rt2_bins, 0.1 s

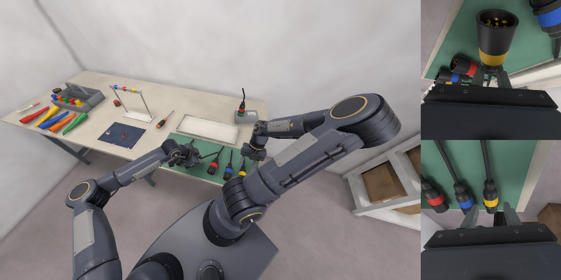R 172 -402 879, -12 36 -92, -82 -57 -12, 52. L 367 -251 858, -8 -55 -83, 96 -28 8, 24. Camera 30 -49 1532, 47 -38 -79, -63 -78 0

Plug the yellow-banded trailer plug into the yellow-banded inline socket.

0 128 130 124 128 128 128 136 128 128 128 128 128 128 254
